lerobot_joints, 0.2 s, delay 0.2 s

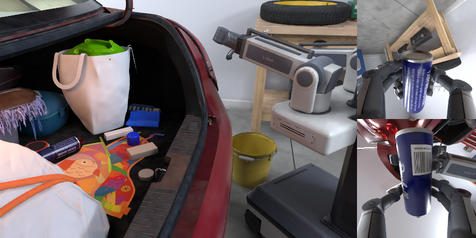R joints 2 80 64 115 -105 153, 492 27 889, -14 88 44, -94 2 -35, 49, tips 0 -32 145, 12 34 146, -12 34 147. L joints 15 101 15 66 -98 166, 507 61 845, 18 -89 -43, 94 2 35, 49, tips 0 33 145, 12 -33 146, -12 -33 146. Torso joints 357. Camera -618 1126 1193, 78 -45 -43, -51 -86 -2
{"right_j1.pos": 2.3, "right_j2.pos": 79.9, "right_j3.pos": 63.6, "right_j4.pos": 114.7, "right_j5.pos": -104.7, "right_j6.pos": 153.1, "right_grip.pos": 39, "right_thumb_x.pos": 0.0, "right_thumb_y.pos": -32.3, "right_thumb_z.pos": 145.1, "right_index_x.pos": 11.5, "right_index_y.pos": 33.7, "right_index_z.pos": 146.4, "right_middle_x.pos": -11.5, "right_middle_y.pos": 33.5, "right_middle_z.pos": 146.5, "left_j1.pos": 14.6, "left_j2.pos": 101.1, "left_j3.pos": 15.2, "left_j4.pos": 65.7, "left_j5.pos": -97.7, "left_j6.pos": 165.9, "left_grip.pos": 39, "left_thumb_x.pos": 0.0, "left_thumb_y.pos": 33.2, "left_thumb_z.pos": 144.7, "left_index_x.pos": 11.5, "left_index_y.pos": -32.7, "left_index_z.pos": 146.1, "left_middle_x.pos": -11.5, "left_middle_y.pos": -33.1, "left_middle_z.pos": 146.3, "t1.pos": 357.1}

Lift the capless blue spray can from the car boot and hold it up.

{"right_j1.pos": 2.3, "right_j2.pos": 79.9, "right_j3.pos": 63.3, "right_j4.pos": 114.8, "right_j5.pos": -104.6, "right_j6.pos": 153.1, "right_grip.pos": 27, "right_thumb_x.pos": 0.0, "right_thumb_y.pos": -2.7, "right_thumb_z.pos": 134.3, "right_index_x.pos": 11.5, "right_index_y.pos": 8.8, "right_index_z.pos": 139.9, "right_middle_x.pos": -11.5, "right_middle_y.pos": 8.7, "right_middle_z.pos": 139.6, "left_j1.pos": 15.1, "left_j2.pos": 101.3, "left_j3.pos": 16.1, "left_j4.pos": 65.9, "left_j5.pos": -98.2, "left_j6.pos": 165.9, "left_grip.pos": 41, "left_thumb_x.pos": 0.0, "left_thumb_y.pos": 35.4, "left_thumb_z.pos": 145.0, "left_index_x.pos": 11.5, "left_index_y.pos": -35.0, "left_index_z.pos": 146.2, "left_middle_x.pos": -11.5, "left_middle_y.pos": -35.1, "left_middle_z.pos": 146.6, "t1.pos": 357.2}
